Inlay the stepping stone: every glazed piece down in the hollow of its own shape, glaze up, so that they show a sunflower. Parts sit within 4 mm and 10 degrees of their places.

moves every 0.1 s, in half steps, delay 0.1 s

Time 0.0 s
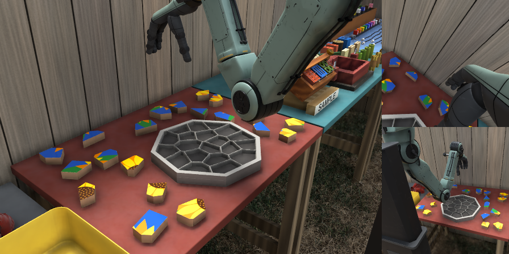C528 R488576509500600500421500561115t519487648i527625649m505626650r484626645e543587450

hold
Rm500498500
Ri497500500m500477498r500488501
Ri495500500m501448482r500451492
Ri493500499m502436455r502430465
Rm502454450r503441438
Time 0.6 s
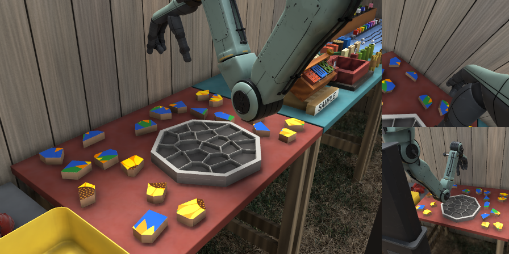C528 R488576509500600500421500561098t519487648i523624649m506585639r483591643e543587450

Rm502481465r504473445
hold
Rm500498492r500500491
Ri500501500m500499494
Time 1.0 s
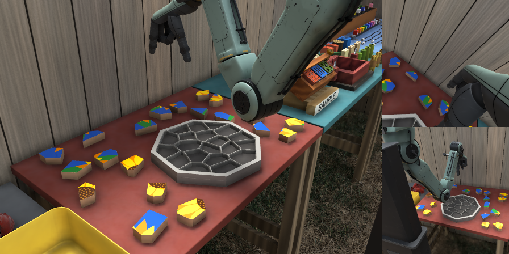C528 R488576509500600500421500561081t520487647i520621650m508553595r487548581e543587450

R499504502500498500500t500503501i500497500m500500496
R496510502500494500500t500507501i500494500
R489530510500486500500t500510501i500491500
R478558519500474500500t500511500i500495500
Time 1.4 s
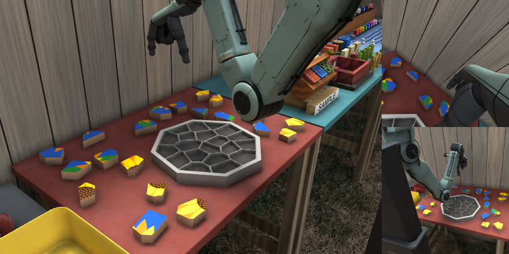C528 R487578509500600500419500558073t520492649i520615650m508552590r487548580e543587450

R470582528500462500500t500504500i500495500
R464600534500452500500t500504500
R461604535501450503500t500503500i500497500
R462598533501454503500t500513501i500490501m500500497r500500498
